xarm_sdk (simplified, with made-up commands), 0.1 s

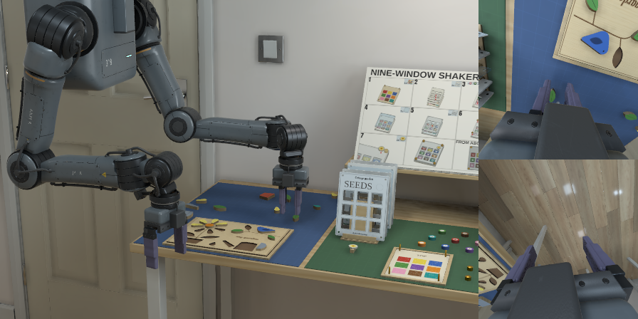R 300 -280 64, 0 0 -100, -34 -94 0, 94. L 517 154 47, 0 0 -100, -100 3 0, 31. Base. Camera 835 -1777 720, -23 94 -26, 97 23 0
right.set_servo_cartesian([300.0, -279.9, 64.4, -179.8, 0.1, -19.7])
right.set_gripper_position(850)
left.set_servo_cartesian([517.4, 153.9, 47.3, -179.9, -0.2, -91.5])
left.set_gripper_position(278)
base.move(0.0, 0.0, 0.0)

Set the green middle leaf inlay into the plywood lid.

right.set_servo_cartesian([300.1, -280.3, 64.7, -179.8, 0.1, -19.7])
left.set_servo_cartesian([524.1, 190.5, 45.3, -179.9, -0.2, -90.5])
